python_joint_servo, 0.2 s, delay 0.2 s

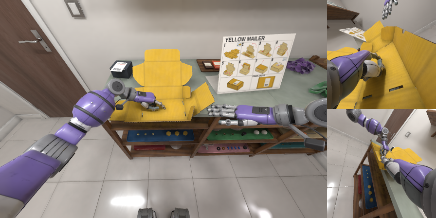R joints 3 69 18 124 98 -57 -39, 378 -263 940, 9 14 -99, 52 84 17, 30, tips 55 104 74, 27 143 97, 5 154 101, -17 145 97. L joints 64 27 -37 80 83 -67 -55, 541 58 854, 5 -23 -97, -21 95 -24, 0, tips 32 -78 95, 29 -110 121, 5 -40 64, -10 -38 59. Torso joints 437. Base. Head 0 50. Camera 160 0 1316, 64 0 -77, 0 -100 0
right.servo_j([0.050, 1.209, 0.307, 2.168, 1.710, -0.994, -0.678])
right.gripper.move(0.030)
right.move_thumb(0.055, 0.104, 0.074)
right.move_index(0.027, 0.143, 0.097)
right.move_middle(0.005, 0.154, 0.101)
right.move_ring(-0.017, 0.145, 0.097)
left.servo_j([1.119, 0.479, -0.653, 1.402, 1.444, -1.170, -0.963])
left.gripper.move(0.000)
left.move_thumb(0.032, -0.078, 0.095)
left.move_index(0.029, -0.110, 0.121)
left.move_middle(0.005, -0.040, 0.064)
left.move_ring(-0.010, -0.038, 0.059)
torso.move(0.437)
base.move(0.000, 0.000, 0.000)
head.move(0.000, 0.874)

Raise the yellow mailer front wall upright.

right.servo_j([0.158, 1.380, 0.298, 2.227, 1.741, -1.025, -0.470])
right.move_middle(0.005, 0.155, 0.101)
right.move_ring(-0.018, 0.145, 0.097)
left.servo_j([1.124, 0.478, -0.670, 1.396, 1.421, -1.178, -0.958])
left.move_thumb(0.033, -0.078, 0.095)
left.move_index(0.029, -0.096, 0.125)
